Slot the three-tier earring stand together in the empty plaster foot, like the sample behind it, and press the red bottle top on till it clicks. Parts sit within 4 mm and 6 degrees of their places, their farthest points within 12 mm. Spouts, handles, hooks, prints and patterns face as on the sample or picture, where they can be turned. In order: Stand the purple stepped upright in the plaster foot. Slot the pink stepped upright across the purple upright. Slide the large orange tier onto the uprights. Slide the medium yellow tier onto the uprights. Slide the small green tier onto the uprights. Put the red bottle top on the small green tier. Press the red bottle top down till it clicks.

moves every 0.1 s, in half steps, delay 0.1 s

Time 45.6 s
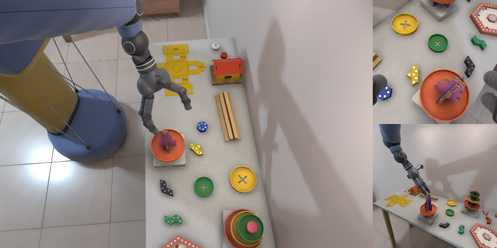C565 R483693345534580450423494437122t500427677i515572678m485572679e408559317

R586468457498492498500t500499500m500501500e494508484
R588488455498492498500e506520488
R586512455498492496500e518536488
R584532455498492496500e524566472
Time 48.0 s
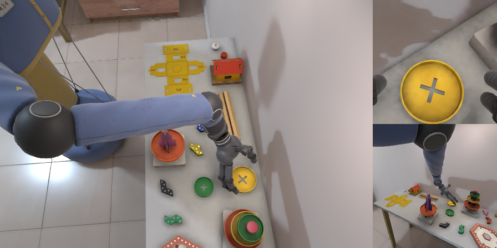C565 R548742309547576455438492422124t500426677i515573678m485573678e423621304

R504516498m500496500
R508530496i500496500m500496500
R510534492t500498500i500501500m500501500
R508532492t500501500i500498500m500498500
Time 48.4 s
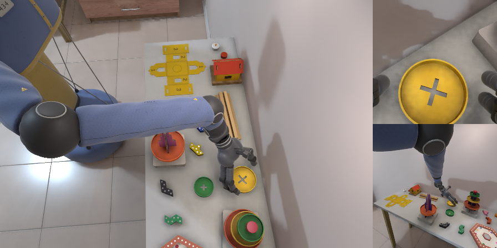C565 R549747308546576455438492422116t500430677i515569678m485569678e424624305

R504522494t500500499
R500508500t500502500
Rt500507501i500494501m500494501
Rt500502500i500498500m500499500
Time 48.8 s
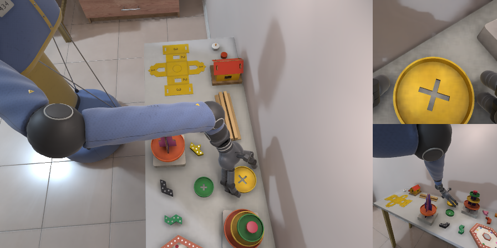C565 R550752307546576455438492422114t500431677i515567678m485568678e425627306

Rt500505500i500495500m500496500
Rt500500499i500498499
Rt500508500i500496500m500491500
Rt500502500i500495500m500496500
Rt500502500i500495500m500496500
Rt500497500i500501500m500501500
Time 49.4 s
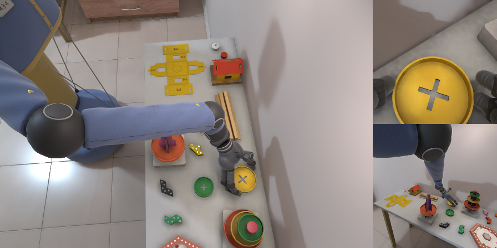C565 R550751307547576455438492422100t500438677i515561678m485560678e425627306

Rt500500499i500501500m500499500
Rt500502500i500499500m500497500
hold
Ri500497500
Rt500502500m500497500
hold
R498494502t500502500i500499500
R498488502t500502500i500499500m500497500
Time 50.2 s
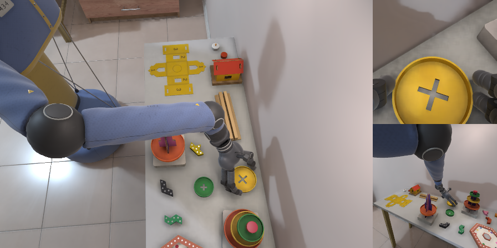C565 R550751307547576455438492422097t500438677i515557678m485559678e425627306

R498478502
R496462504500498500500t500503500i500499500m500496500
R492450504500494500500
R480438508500490500500
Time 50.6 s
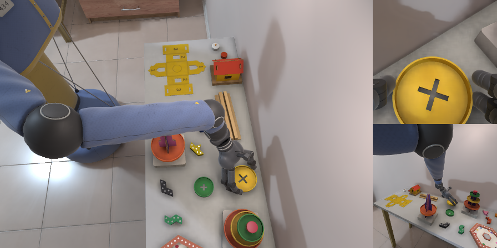C565 R550748307547576455438492422096t500439677i515557678m485559678e424625305

R468430514500486500500
R454422518500482500500
R444420522500476500500
R434424525500472500500
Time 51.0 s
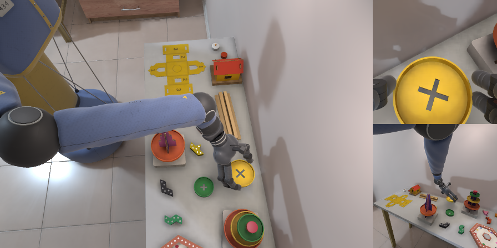C565 R544734309551576460446492416095t500439677i515556678m485558678e416614297

R430426527500470502500e413474425
R428430529502468502500e411488425
R428432529502466502500
R426434531500466500500
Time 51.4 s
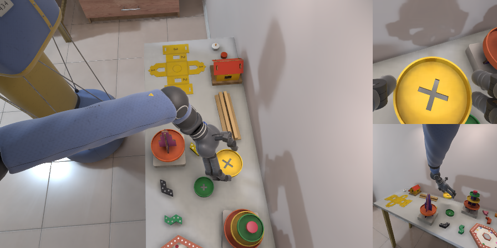C565 R530719315558576472465492407095t500439677i515556678m485558678e398606282

R422436533500464500500
R420438533502464500500
R420440531502466502500
R418444531502466502500e408492457
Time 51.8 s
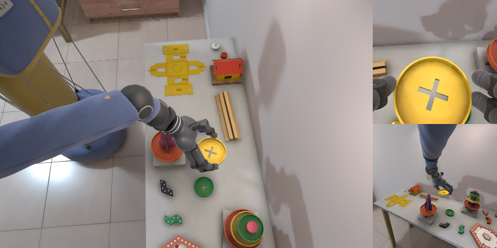C565 R514706321564576487490492401095t500440677i515556678m485557678e378601269

R418448533500466502500e408494461
R414452535502470500500e408502463
R414458537502472500500
R418470535502476502500t500502500i500498500m500497500
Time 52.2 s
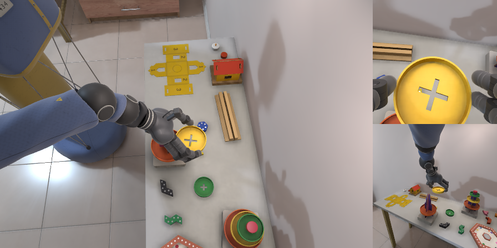C565 R496695328565576502513492401094t500440677i515556678m485557678e359599261

R426484531500482502500
R440498526500486502500
R454512522500490502500t500503500m500497500
R470518514e480512492
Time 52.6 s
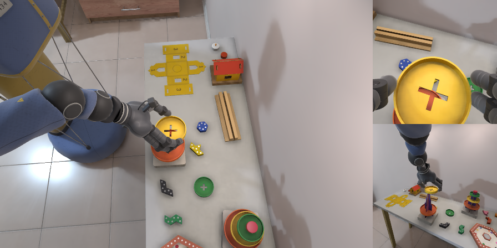C565 R481692334564576511526492404093t500440677i515555678m485557678e346602256

R484516508i500499500
R492506506
hold
hold
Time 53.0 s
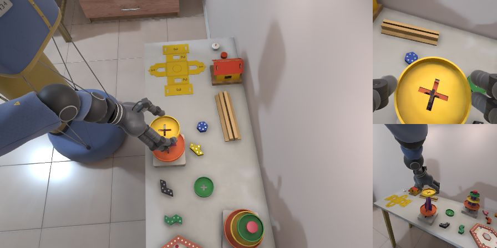C565 R477695336563577513528492404092t500441676i515554678m485557678e344603255

Rm500496500
R498498502
R498502502500498500500t500501500m500497500
R498504504
R498504504
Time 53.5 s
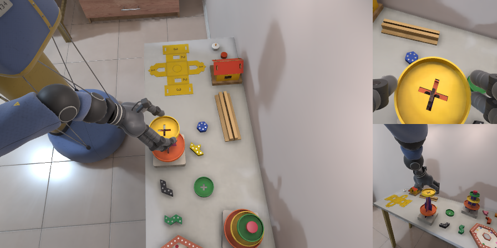C565 R476696336563577513529493405092t500441676i515554678m485556678e343604255

R498504504m500498500
R498504502i500501500
R498504502
R498506502
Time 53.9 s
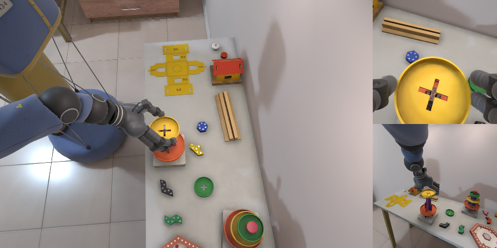C565 R476697336563577513529493405092t500441676i515554678m485556678e344604255

R498506502
hold
hold
R498498504
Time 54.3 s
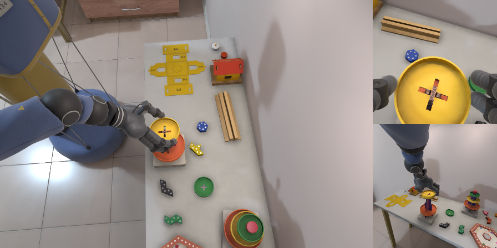C565 R476699336563577513529493405092t500441676i515555678m485556678e344605255

hold
hold
hold
R500502502
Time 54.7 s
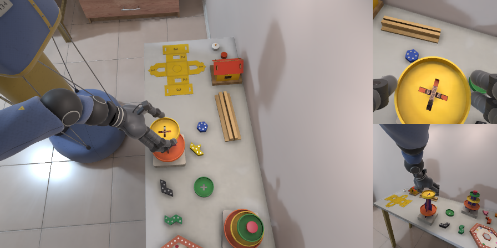C565 R476699336563577513529493405092t500441676i515555678m485556678e344605255

R500510502
R498518504
R498526504
R498534502
